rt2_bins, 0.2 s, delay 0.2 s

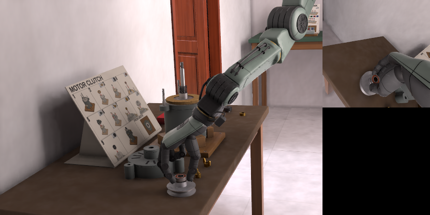R 255 655 47, 0 0 -100, 82 57 0, 26, tips 20 33 149, 31 77 150, 8 78 150, -13 50 70. Camera -480 1599 539, 62 -75 -24, -78 -63 -7

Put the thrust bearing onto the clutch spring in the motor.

0 136 117 145 128 128 128 230 127 130 127 128 127 128 128 128 128 128 129 128
